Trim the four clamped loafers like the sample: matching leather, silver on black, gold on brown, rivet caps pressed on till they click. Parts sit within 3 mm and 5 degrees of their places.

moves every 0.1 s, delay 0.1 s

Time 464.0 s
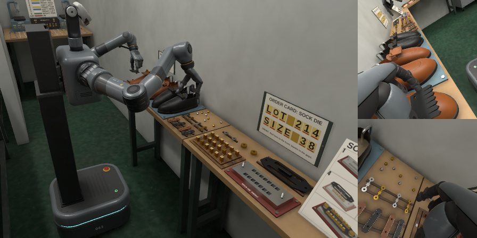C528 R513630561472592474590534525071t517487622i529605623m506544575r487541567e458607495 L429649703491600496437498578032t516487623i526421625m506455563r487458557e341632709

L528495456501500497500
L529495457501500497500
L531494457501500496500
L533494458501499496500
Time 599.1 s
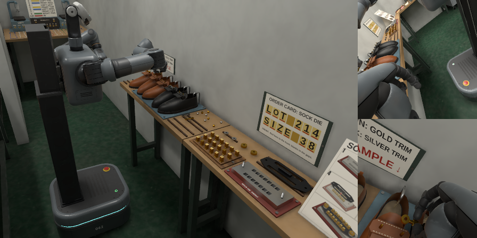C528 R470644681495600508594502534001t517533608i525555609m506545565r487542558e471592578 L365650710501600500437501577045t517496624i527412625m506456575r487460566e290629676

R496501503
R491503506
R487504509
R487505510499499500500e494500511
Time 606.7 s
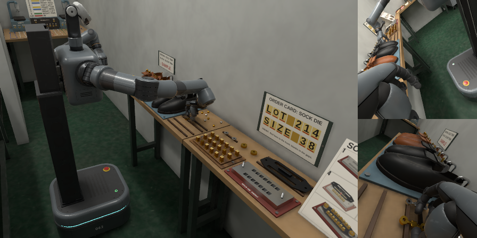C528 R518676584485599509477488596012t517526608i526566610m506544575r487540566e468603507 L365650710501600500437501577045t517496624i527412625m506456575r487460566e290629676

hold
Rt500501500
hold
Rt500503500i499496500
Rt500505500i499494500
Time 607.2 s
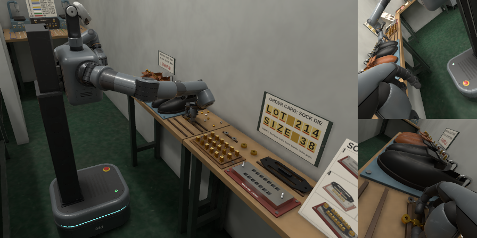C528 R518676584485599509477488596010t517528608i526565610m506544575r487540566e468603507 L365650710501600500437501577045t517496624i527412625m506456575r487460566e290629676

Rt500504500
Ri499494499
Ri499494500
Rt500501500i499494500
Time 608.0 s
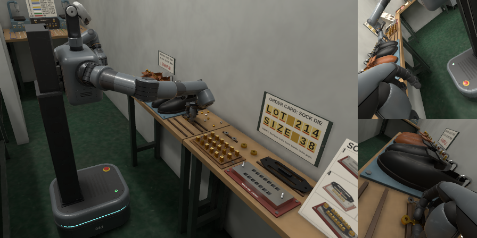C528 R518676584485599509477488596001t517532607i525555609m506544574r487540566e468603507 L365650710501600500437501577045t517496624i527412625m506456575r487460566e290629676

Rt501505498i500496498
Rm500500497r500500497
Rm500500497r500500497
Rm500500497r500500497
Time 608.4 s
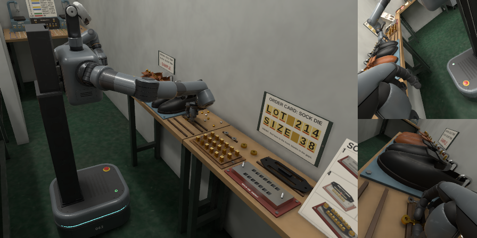C528 R518676584485599509477488596001t517532607i525554609m506544571r487540562e468603507 L365650710501600500437501577045t517496624i527412625m506456575r487460566e290629676

Rm500500497r500500497
R500499500
R500492500m500500497r500501498
R500483501500501500500
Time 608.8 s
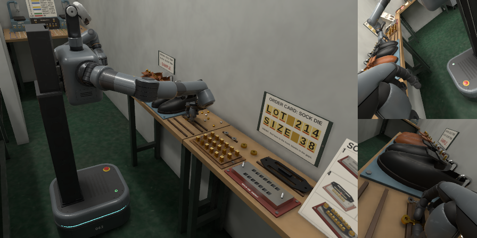C528 R518675584485599509477488596001t517532607i525555609m506544567r487541559e467602506 L365650710501600500437501577045t517496624i527412625m506456575r487460566e290629676

R499473501499504500500
R498465503499509500500
R496459508499514499500
R493458515499516499500e487475488
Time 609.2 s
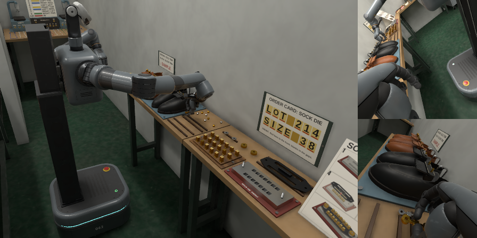C528 R517661586487599509489489599001t517532607i525555609m506544566r487541559e464595502 L365650710501600500437501577045t517496624i527412625m506456575r487460566e290629676

R490462522499517500500
R488469528498518500500
R486478532498519500500
R485484534498519500500
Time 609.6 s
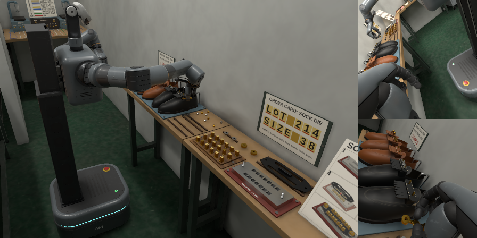C528 R512647597490599509515493599001t517532607i525555609m506544566r487541559e460588499 L365650710501600500437501577045t517496624i527412625m506456575r487460566e290629676

R485490535499519500500
R484493536499519500500
R484495536499519501500
R484497536499518501500e513499517
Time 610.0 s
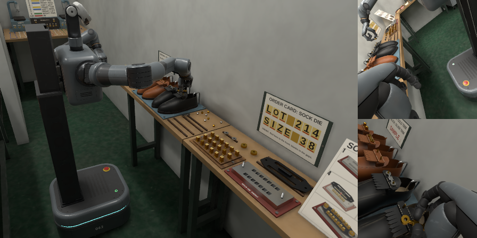C528 R505644612492599509542495591000t517532607i525555609m506544566r487541559e463586503 L365650710501600500437500577045t517496624i527412625m506456575r487460566e290629676

R484498535499518500500e515500522
R485497536499519500500
R485496536499520501500
R484496537499519501500
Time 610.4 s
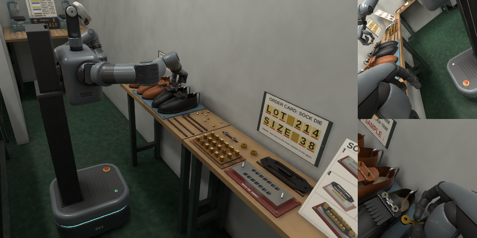C528 R498642627494599509565497576000t517532607i525554609m506544566r487541559e470587514 L365650710501600500437501577045t517496624i527412625m506456575r487460566e290629676

R484497538499519501500
R483496539499519501500
R482496541499518501500e513498552
R482497541499517500500e509497555
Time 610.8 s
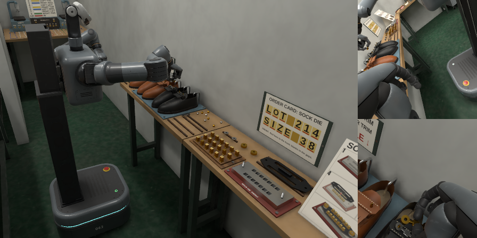C528 R490641644494599509584500555000t517532607i525555609m506544566r487541559e477588534 L365650710501600500437500577045t517496624i527412625m506456575r487460566e290629676

R484499537499515500500e505499550
R487503530499512501500e501500543
R492509517499509501500
R497512507500506500500
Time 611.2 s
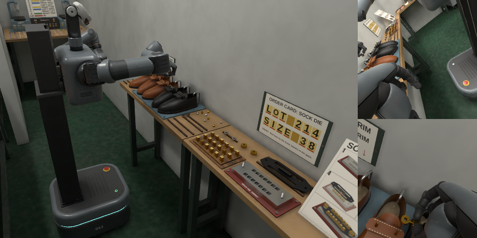C528 R484642657495600508592502538001t517532607i525555609m506544566r487541559e478589552 L365650710501600500437501577045t517496624i527412625m506456575r487460566e290629676

R500509501
hold
R499500500500500500500t500503499r500501499
hold
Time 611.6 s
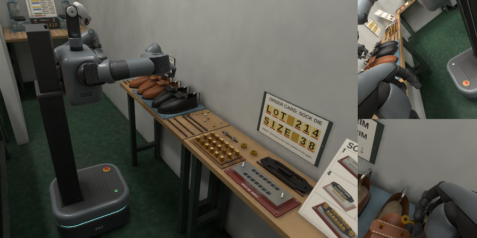C528 R484645657495600508593502535001t517532607i525555609m506544566r487541558e478590553 L365650710501600500437501577045t517496624i527412625m506456575r487460566e290629676

hold
R496501503
R491503506501500499500
R488504509
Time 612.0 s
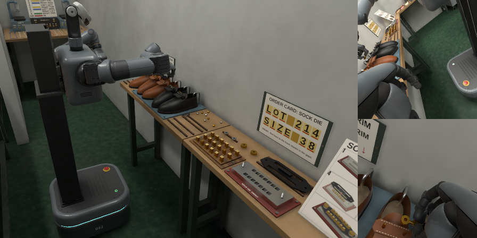C528 R483645658495600508593502536001t517532607i525554609m506544566r487542558e478590554 L365650710501600500437501577045t517496624i527412625m506456575r487460566e290629676

R488505509
R490505507
R493505505
hold
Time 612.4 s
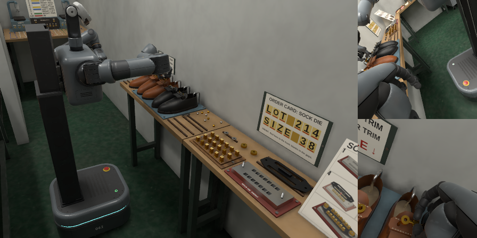C528 R478647662496600509594501535001t517532607i525554609m506544566r487542558e477592559 L365650710501600500437501577045t517496624i527412625m506456575r487460566e290629676

hold
R500500500
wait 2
R500502500501501500500
R500503500
R500504499500500500500
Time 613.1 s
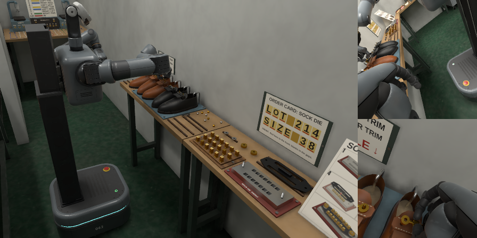C528 R478648662496599510594500535001t517532607i525554609m506544566r487542558e477592559 L365650710501600500437501577045t517496624i527412625m506456575r487460566e290629676

R500505499
R500505500
R500505500
R500505500
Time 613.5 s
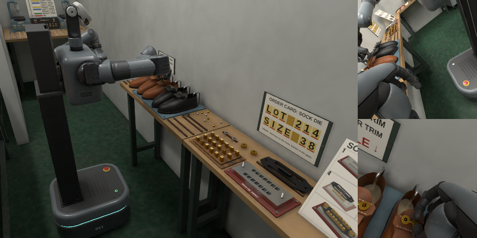C528 R478650662496599510594500535001t517532607i525554609m506544566r487542558e478593559 L365650710501600500437501577045t517496624i527412625m506456575r487460566e290629676

R500504500
R500503500
hold
hold
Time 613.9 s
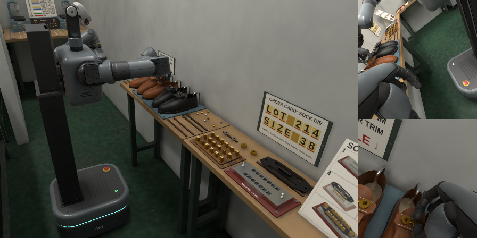C528 R478652662496599510594500535001t517532607i525554609m506544566r487542558e478594559 L365650710501600500437501577045t517496624i527412625m506456575r487460566e290629676

Ri500497498
Rt500501500i500499500
Rt500499500i500501500
Rt500498500i500502500
Rt500497500i500503500
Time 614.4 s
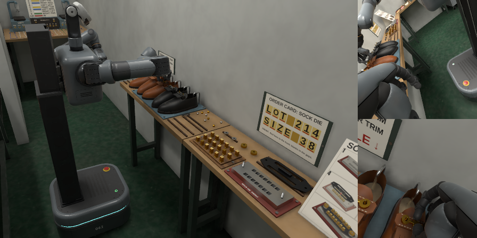C528 R478652662496599510594500535001t517532607i525555609m506544566r487542558e478594559 L365650710501600500437501577045t517496624i527412625m506456575r487460566e290629676

Rt500495500i501508500m500500503r500499503
Rt500493500i501510500m500500506r500499505
Rt501496500m500500506r500498506
Rt500499500m500500505r500499505
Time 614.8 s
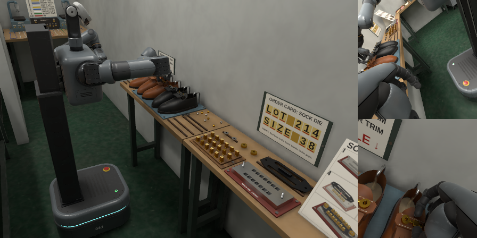C528 R478652662496599510594500535011t517526607i525564609m506544570r487541561e478594559 L365650710501600500437501577045t517496624i527412625m506456575r487460566e290629676

Rm500500503r500499504
Rm500500502
hold
R500498499m500500501
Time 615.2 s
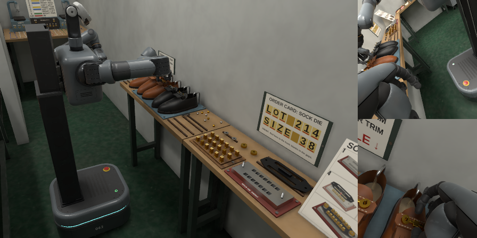C528 R478652662496599510594500535012t517526607i526566609m506544574r487540566e478594559 L365650710501600500437501577045t517496624i527412625m506456575r487460566e290629676

R500491499
R501483499e499489498
R504477493
R509475485
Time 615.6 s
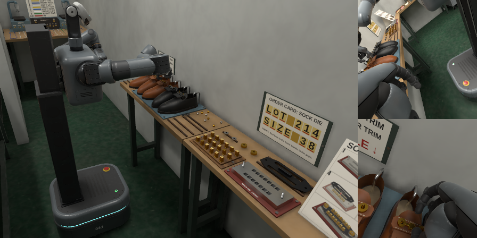C528 R478645661496599510594500535012t517526607i526566609m506544575r487540566e477590557 L365650710501600500437501577045t517496624i527412625m506456575r487460566e290629676

R519483473499501500500
R527495462
R531502456499501500500e499498455
R531503455499501499500e495495456
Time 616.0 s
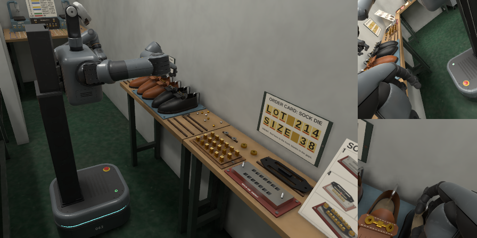C528 R489642646497600509594500534012t517526607i526566609m506544575r487540566e478588542 L365650710501600500437501577045t517496624i527412625m506456575r487460566e290629676

R531503455498501499500
R531503455498502500500
R531503455498502500500
R531504454
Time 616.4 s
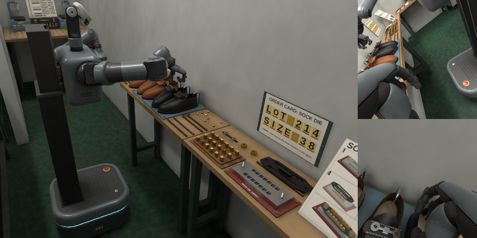C528 R503643627498600506595500532012t517526607i526566609m506544575r487540566e474588524 L365650710501600500437501577045t517496624i527412625m506456575r487460566e290629676

R532503454499501499500e485496467
R531502455499502499500
R531503456498502500500
R531504455498502500500
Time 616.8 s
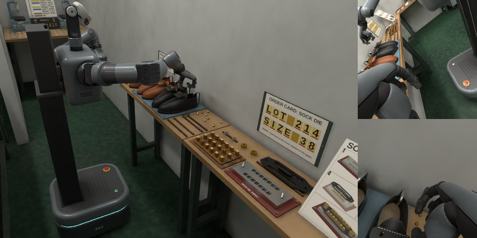C528 R515644610499600505595500530012t517526607i526566609m506544575r487540566e469587513 L365650710501600500437501577045t517496624i527412625m506456575r487460566e290629676

R531504455
R531506456499501499500
R530513457498501499500
R527522460498502499500e492501490
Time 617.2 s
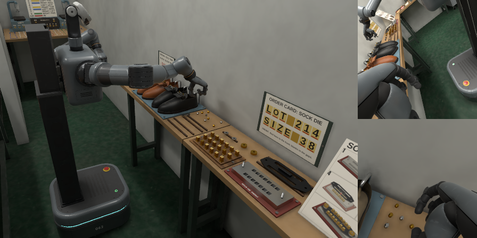C528 R529647591499600503596500528012t517526607i526566609m506544575r487540566e463587503 L365650710501600500437501577045t517496624i527412625m506456575r487460566e290629676

R522531468
R517538477499501500500
R509539486499501500500
R504534494499501499500
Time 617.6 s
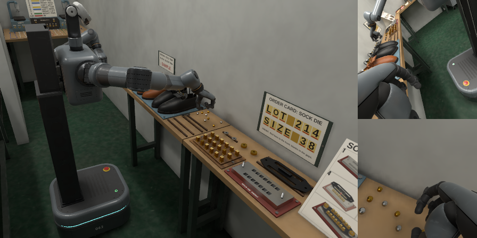C528 R538663578499600501597501526012t517526607i526566609m506544575r487540566e462591500 L365650710501600500437501577045t517496624i527412625m506456575r487460566e290629676

R501527499
R500519500
R500509500
R500502500
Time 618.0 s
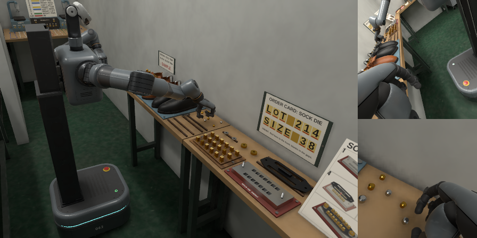C528 R539671578500600500597500526012t517526607i526566609m506544575r487540566e463594501 L365650710501600500437501577045t517496624i527412625m506456575r487460566e290629676

hold
hold
R501504503
R502508506
R502511506
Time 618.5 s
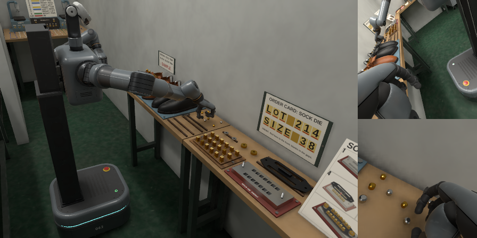C528 R539673579500600500597500526012t517526607i526566609m506544575r487540566e464595502 L365650710501600500437501577045t517496624i527412625m506456575r487460566e290629676

R502511504
R501510502
R500507501
R500504500
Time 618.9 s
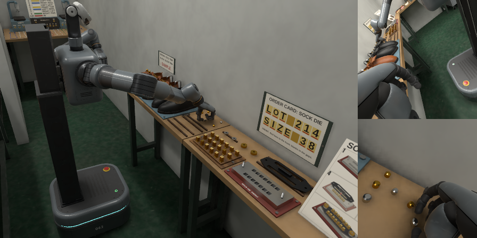C528 R540677580500600500597500526012t517526607i526566609m506544575r487540566e465597504 L365650710501600500437501577045t517496624i527412625m506456575r487460566e290629676

hold
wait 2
Rt501505501i500495500
hold
Rt500504500i499495500
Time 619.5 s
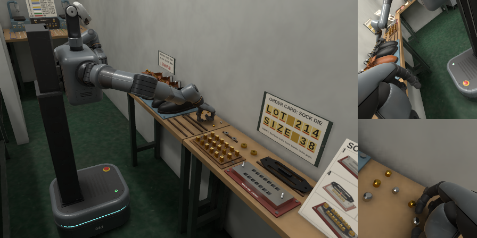C528 R540678580500600500597500526009t517528608i525564609m506544575r487540566e466598504 L365650710501600500437501577045t517496624i527412625m506456575r487460566e290629676

Ri500495500
Rt500501500i500495500
Rt500501500i499494500
Rt500503500i499494500
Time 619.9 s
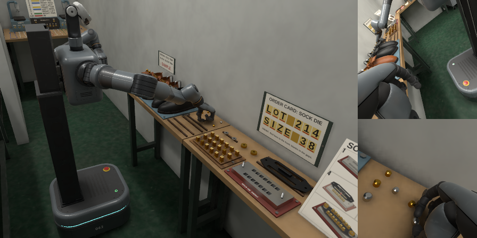C528 R540678580500600500597500526003t517531608i525558609m506544575r487540566e466598504 L365650710501600500437501577045t517496624i527412625m506456575r487460566e290629676

Rt500500499i500499499
Rt501502499i500498498m500500499r500501499
Rt501503498i500497497m500500497r500500497
Ri500497498
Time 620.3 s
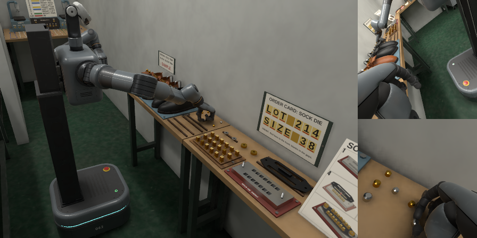C528 R540678580500600500597500526002t517531608i525555609m506544574r487540566e466598504 L365650710501600500437501577045t517496624i527412625m506456575r487460566e290629676

Rt501505499i500496499m500500497r500500497
Rm500500497r500500497
Rm500500497r500500497
Ri500496498m500500497r500500497
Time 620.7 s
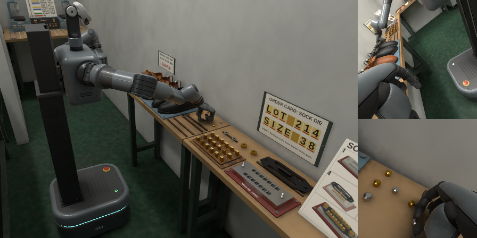C528 R540678580500600500597500526000t517533607i525555609m506544571r487540562e466598504 L365650710501600500437501577045t517496624i527412625m506456575r487460566e290629676

R500496500
R500488500m500500497r500501498
R499479504i500495497e498488499
R497471510
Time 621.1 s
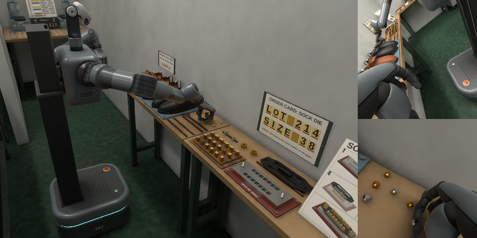C528 R540674580500600500597500526000t517533608i525555609m506544567r487541559e465595503 L365650710501600500437501577045t517496624i527412625m506456575r487460566e290629676

R493470522
R489473535
R485476544
R483476546
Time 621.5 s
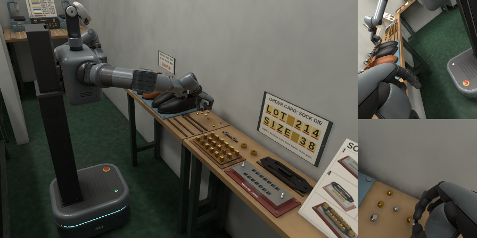C528 R536662592500600500597500526000t517533608i525554609m506544566r487541558e468593508 L365650710501600500437501577045t517496624i527412625m506456575r487460566e290629676

R480476546500499500500e513494525
R477476543
R472476541
R468477538
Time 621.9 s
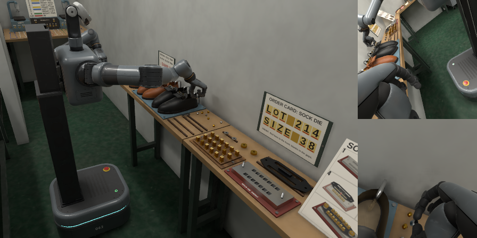C528 R526652611500600500596500526000t517533608i525554609m506544566r487541558e473590518 L365650710501600500437501577045t517496624i527412625m506456575r487460566e290629676

R464477535
R461477531e505488520
R460478529499499500500
R460480527
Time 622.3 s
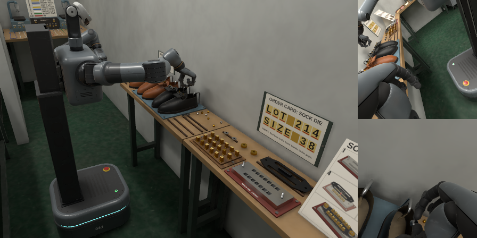C528 R510642625501600500596499527000t517533608i525554609m506544566r487541558e475586527 L365650710501600500437500577045t517496624i527412625m506456575r487460566e290629676

R464490523
R473504517t500505498i500496498m500501499r500501499
R483514511
R492517505
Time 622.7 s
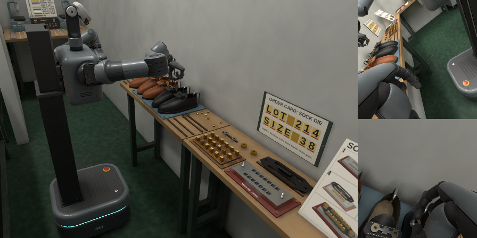C528 R496640634501600500596500527000t517533608i525554609m506545565r487542558e477587535 L365650710501600500437501577045t517496624i527412625m506456575r487460566e290629676

R498514501
hold
hold
hold
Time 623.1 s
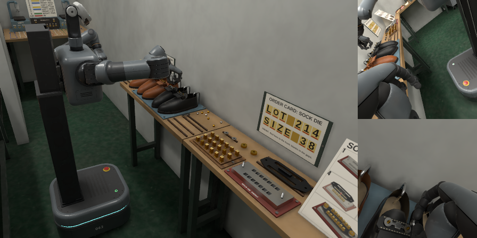C528 R495644634500600500596500527000t517533608i525555609m506545565r487542557e477589535 L365650710501600500437501577045t517496624i527412625m506456575r487460566e290629676

R497501505
R493502511
R490503514e502500515
R490503515e501498517
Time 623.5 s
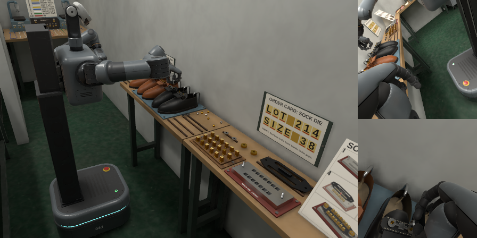C528 R493645637500600500596500527000t517533608i525555609m506545565r487542557e478589539 L365650710501600500437501577045t517496624i527412625m506456575r487460566e290629676

R492504513
R494504509
R497503504
hold
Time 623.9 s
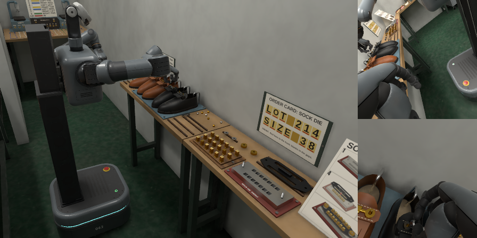C528 R490646642500600499596500527000t517533608i525555609m506545565r487542557e478589544 L365650710501600500437501577045t517496624i527412625m506456575r487460566e290629676

hold
hold
R500501500
R500502500
R500503500
